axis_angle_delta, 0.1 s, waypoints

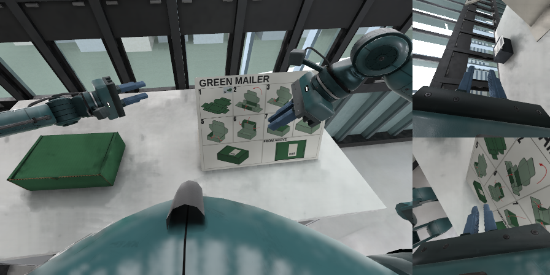R 388 -204 215, 17 46 -87, 95 -31 2, 12. L 572 156 206, 53 -84 -10, -5 9 -100, 30. Base. Head -5 50. Camera 106 -7 511, 64 -5 -77, -9 -100 0

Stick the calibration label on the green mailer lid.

right position: 0.0 0.0 0.0; rotation: 0.38 0.16 -0.91 0.4
left position: 0.0 0.0 0.0; rotation: -0.67 0.63 0.39 0.4
base: 0.0 -5.2 -0.4
head: 0.4 -0.1
